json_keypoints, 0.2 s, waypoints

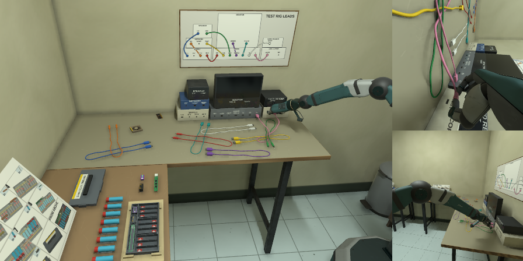R 524 -676 878, -11 -74 -66, 99 -17 2, 4, tips 17 33 106, 20 59 108, 6 46 62. Base. Camera 1173 760 1633, -10 -85 -51, -99 11 2
{"arm": {"points": [537.7, -587.0, 956.9, 512.5, -674.2, 877.4, 536.4, -678.3, 878.0], "thumb": [17.5, 33.0, 106.5], "index": [20.0, 59.1, 108.3], "middle": [6.5, 45.5, 62.5]}, "base": [0.0, 0.0, 0.000]}

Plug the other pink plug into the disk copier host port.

{"arm": {"points": [539.9, -591.7, 949.2, 517.5, -679.3, 869.7, 537.2, -682.8, 870.6], "thumb": [20.5, 49.0, 97.5], "index": [22.0, 43.1, 97.3], "middle": [6.5, 45.0, 62.8]}}
